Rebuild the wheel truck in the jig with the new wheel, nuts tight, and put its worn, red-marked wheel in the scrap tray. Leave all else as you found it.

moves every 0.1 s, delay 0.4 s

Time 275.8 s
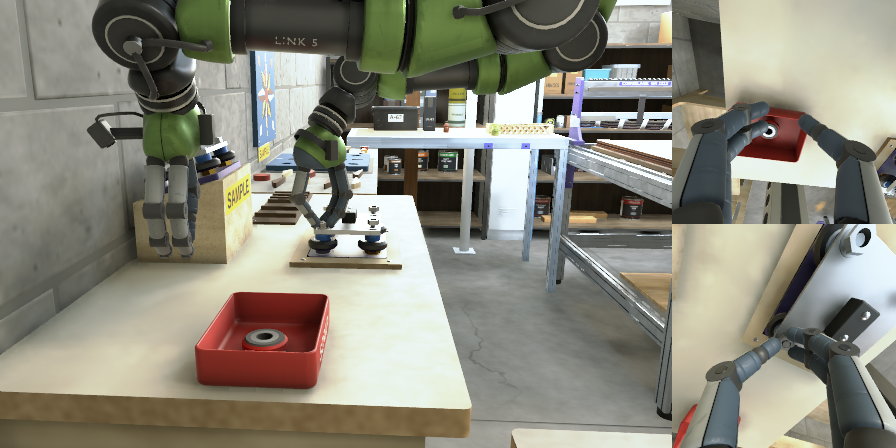C513 R493550487502600499589499545006t500488644i512511646m488511646e594478497 L458535405500600500499500600032t500525645i512475646m488475647e544475392

hold
Rt500509496
Rm500492497
R501497501
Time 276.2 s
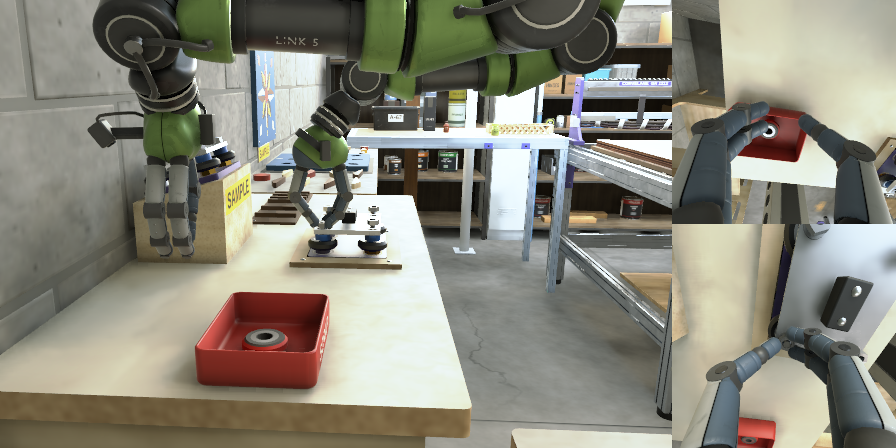C513 R493550488500600499597500523006t500488644i512511646m488511646e596479496 L458535405500600500499500600032t500525645i512475646m488475647e544475392

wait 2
Rt500508497i500493497
R501497501500499500500t500503499i500497499m500497499
R501497500500498500500t500499500i500501500m500501500
R501496500500494500500t500498500i500502500m500502500
R502495500500478500500t500497500i500503500m500503500
R503494500500460500500t500496500i500503500m500504500
R502496500500445500500t500495500i500505500m500504500
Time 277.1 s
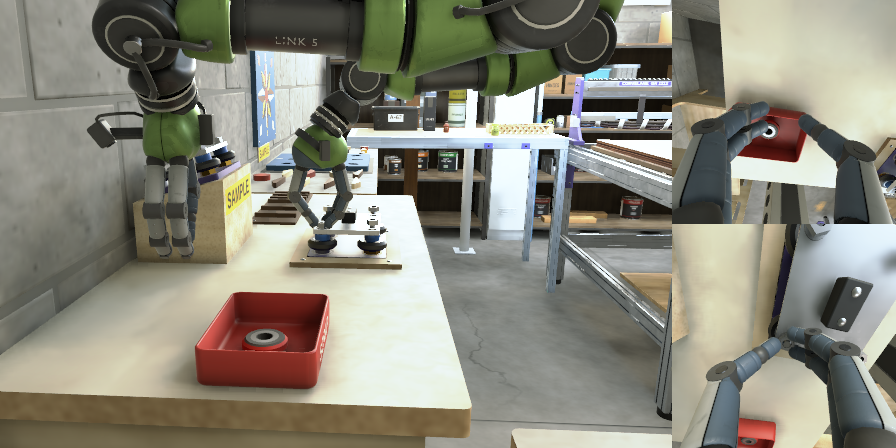C513 R493549488500600500597500523007t500488645i512512646m488512646e596479496 L458535405500600500499500600032t500525645i512475646m488475647e544475392

R502497499500437500500
R502499499499433500500t500497501m500502500
R502498499499432500500
R502498500499432500500m500501500
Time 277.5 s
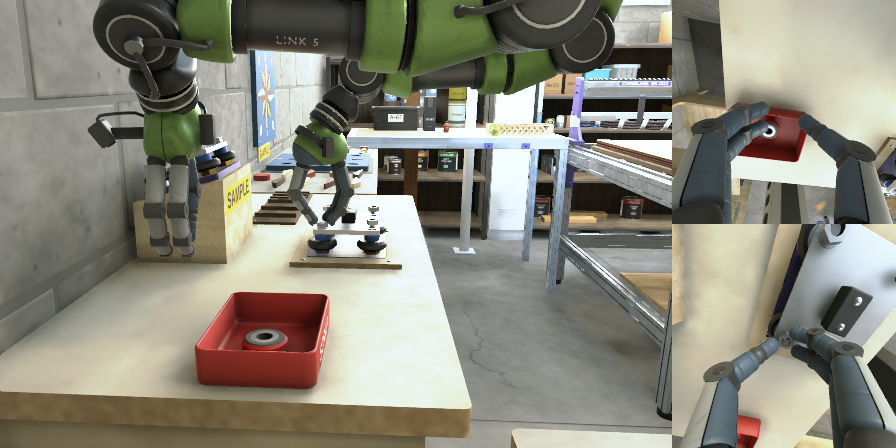C513 R493548488500600500590500543013t500485645i512515647m488515646e595478497 L458535405500600500499500600032t500525645i512475646m488475647e544475392

R502498500499432500500t500499500
R502499500499432500500
R503499500499431500500
R503499501500431500500
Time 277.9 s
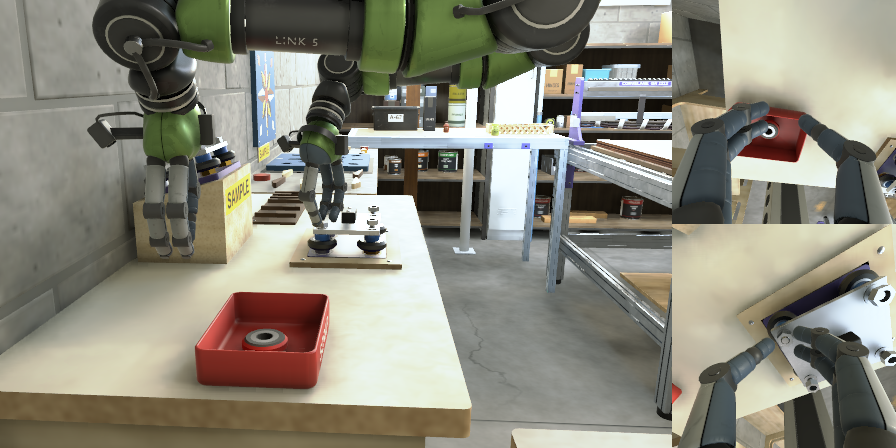C513 R494548487500600501537499593020t500481645i512518647m488518646e585475499 L458535405500600500499500600032t500525645i512475646m488475647e544475392

R503498501500432499500
R503498501500432499500
R503498501500432499500
R503498501500432500500
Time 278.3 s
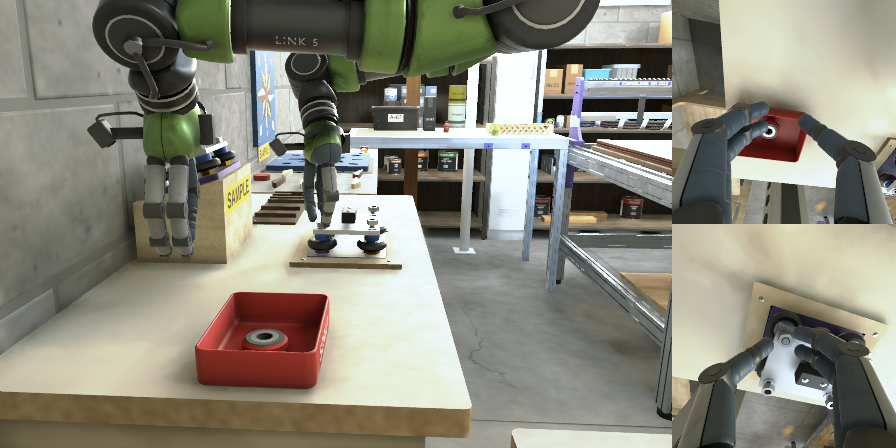C513 R494548487499600500459499591022t500480646i512519647m488519646e570466500 L458535405500600500499500600032t500525645i512475646m488475647e544475392

R503497501500432500500
R503498502500432500500
R503498502501431500500
R502499502501431500500
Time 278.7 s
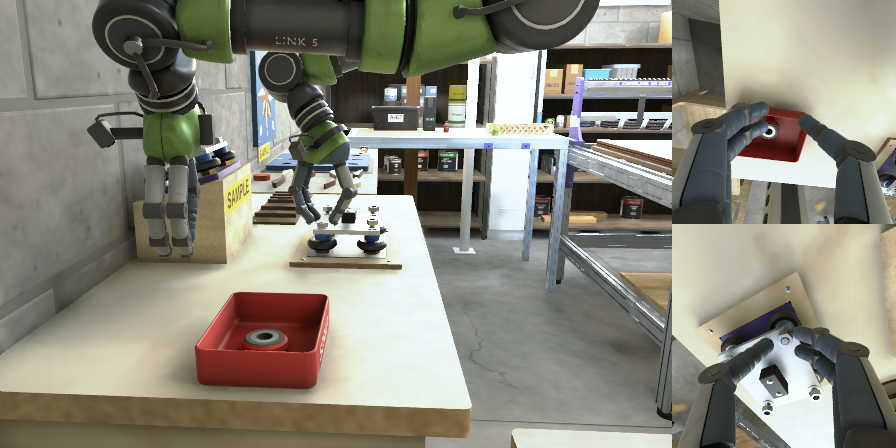C513 R494548488500600500406500534022t500480645i512519647m488519646e557455496 L458535405500600500499500600032t500525645i512475646m488475647e544475392

R501498502501432500500
R501499502501432500500
R501499501501432500500
R501499501501432500500
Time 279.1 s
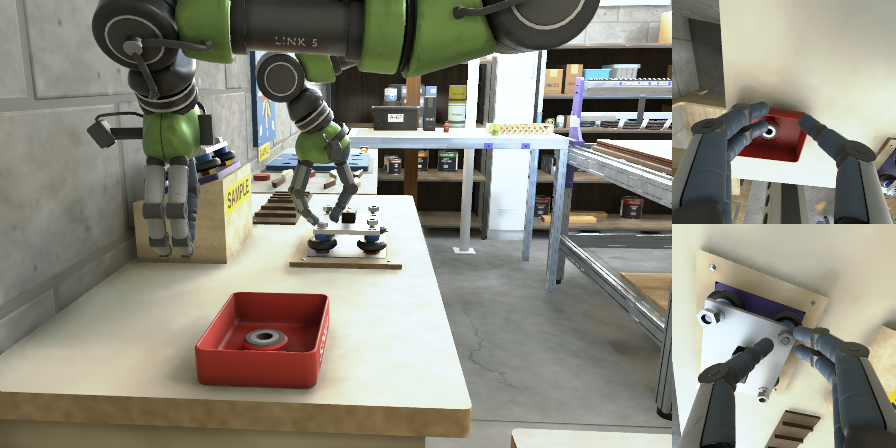C513 R494548488499600499410499456022t500480645i512519647m488519646e557455490 L458535405500600500499500600032t500525645i512475646m488475647e545475392

R501499501501431500500
R501499501500432501500
R501499501500432501500
R500499501500448501500
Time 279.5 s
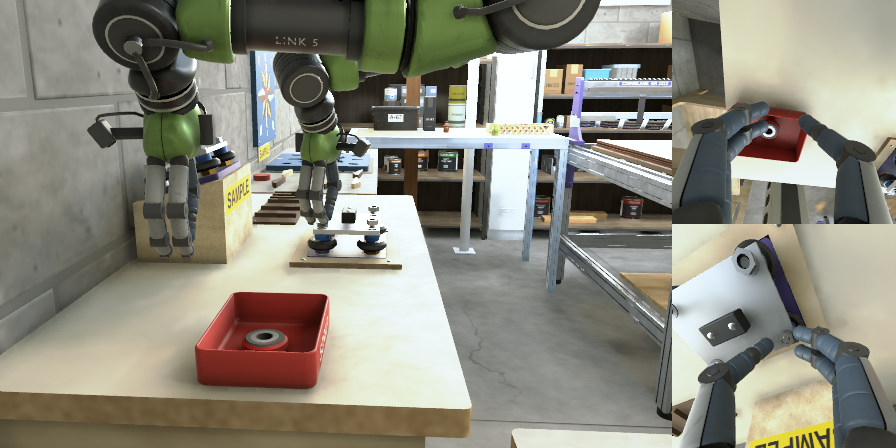C513 R494548488500600499469499405022t500480645i512519647m488519646e570465487 L458535405500600500499500600032t500525645i512475646m488475647e544475392

R501499501501469501500
hold
hold
hold
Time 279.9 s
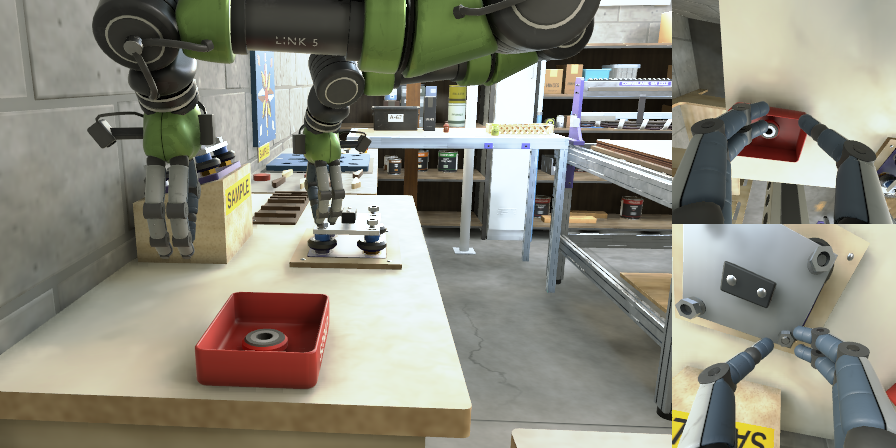C513 R494548488501600499547499411022t500480645i512519647m488519646e585474490 L458535405500600500499500600032t500525645i512475646m488475647e544475392

hold
hold
R501499501
R502500500
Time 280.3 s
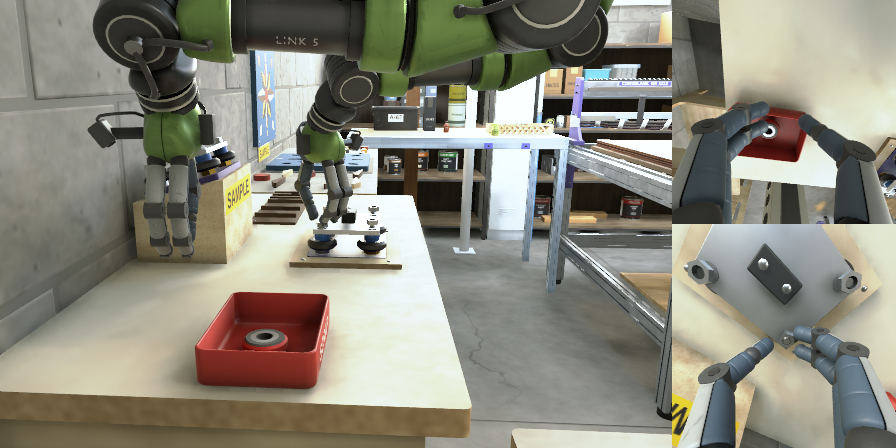C513 R493547488500600500569500427022t500480645i512519647m488519646e589476491 L458535405500600500499500600032t500525645i512475646m488475647e544475392

hold
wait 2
R501503501500497500500t500502500i500499500m500499500
R501505501499495500500t500505500i500495500m500495500
R501505501499495500500
